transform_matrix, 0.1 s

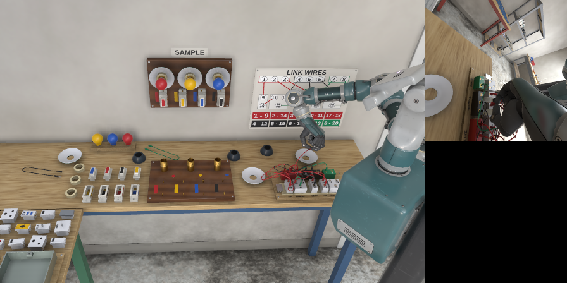R 432 -266 977, -18 33 -93, -92 -39 4, 0, tips 17 39 106, 19 52 107, 7 45 62, -10 43 56, -22 42 51. Base. Camera -174 772 1916, 59 -51 -63, -63 -77 3
matrix: 0.343 -0.922 -0.182 0.432 -0.861 -0.386 0.331 -0.266 -0.375 0.043 -0.926 0.977; gripper: 0.000; thumb: 0.017 0.039 0.106; index: 0.019 0.052 0.107; middle: 0.007 0.045 0.062; ring: -0.010 0.043 0.056; little: -0.022 0.042 0.051
base: 0.000 0.000 0.000

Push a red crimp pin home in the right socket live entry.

matrix: 0.081 -0.993 -0.084 0.410 -0.866 -0.112 0.487 -0.265 -0.494 0.034 -0.869 0.977; thumb: 0.022 0.064 0.086; index: 0.025 0.028 0.087; ring: -0.011 0.043 0.055; little: -0.021 0.041 0.051
